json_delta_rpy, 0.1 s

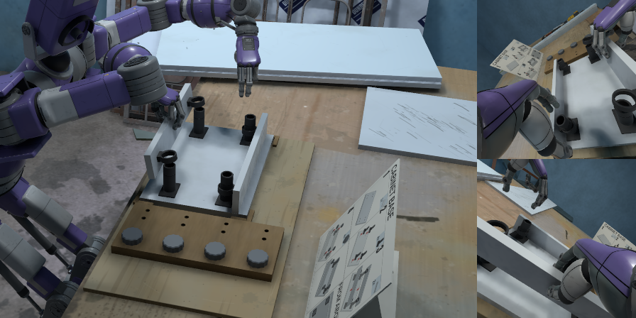R 360 148 919, 19 0 -98, 98 2 19, 12, tips 15 33 124, 24 60 125, 6 60 126, -10 43 56. L 516 338 962, 0 0 -100, -34 94 0, 68, tips 15 -5 124, 24 -88 125, 7 -88 125, -10 -40 66. Base. Camera 854 -1510 1941, -15 82 -55, 98 21 5

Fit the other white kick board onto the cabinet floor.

{"right": {"position": {"x": 0.1, "y": 0.0, "z": -2.9}, "grip": 0.00}}
